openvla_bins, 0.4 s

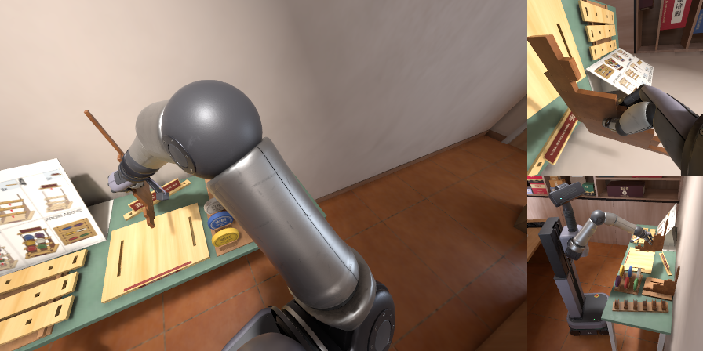R -377 34 520, -22 18 96, -92 29 -27, 3, tips 11 28 105, 20 42 105, 5 45 104, -9 36 47. Base. Head -39 47. Camera 609, 0 -69 -73

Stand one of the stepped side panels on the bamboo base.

87 191 118 128 127 126 0 128 128 128 128 128 128 128 128 128 128 128 128 128 128 128 128 128
